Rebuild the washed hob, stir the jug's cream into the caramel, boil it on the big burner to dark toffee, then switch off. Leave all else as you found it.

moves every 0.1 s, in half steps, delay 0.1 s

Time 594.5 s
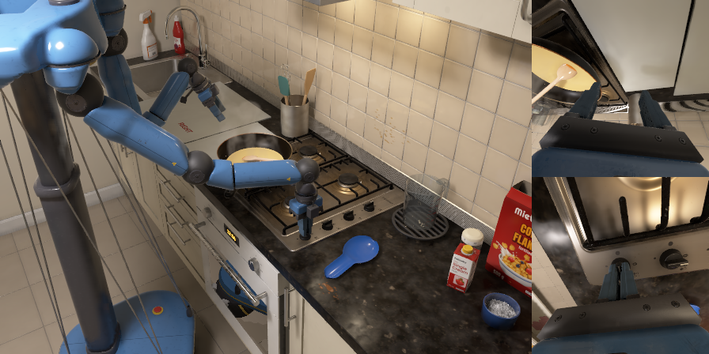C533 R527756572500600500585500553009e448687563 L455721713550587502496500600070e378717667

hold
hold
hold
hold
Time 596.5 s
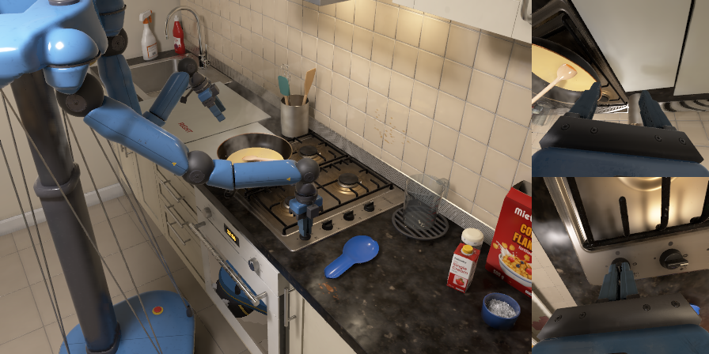C533 R527756572500600500585500553009e448687563 L455721713550587502496500600070e378717667

hold
hold
hold
hold
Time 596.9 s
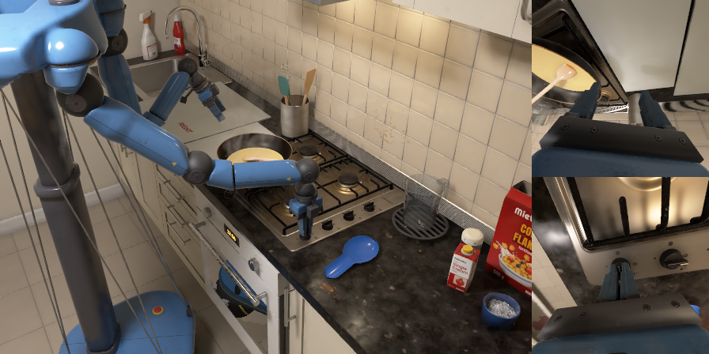C533 R527756572500600500585500553009e448687563 L455721713550587502496500600070e378717667

hold
hold
hold
hold
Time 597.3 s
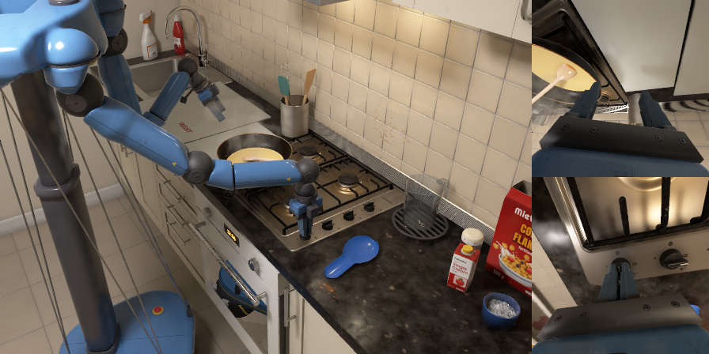C533 R527756572500600500585500553009e448687563 L455721713550587502496500600070e378717667

hold
hold
hold
hold
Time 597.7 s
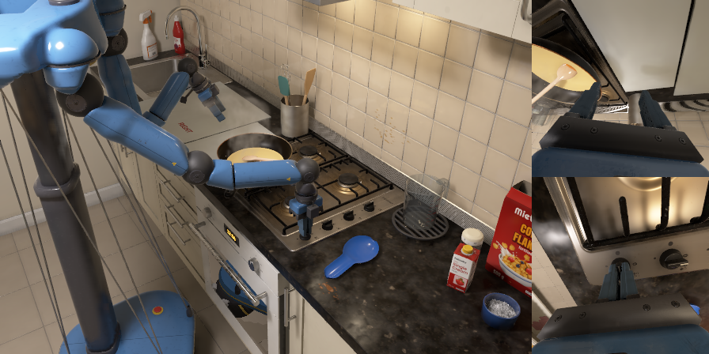C533 R527756572500600500585500553009e448687563 L455721713550587502496500600070e378717667

hold
hold
hold
hold
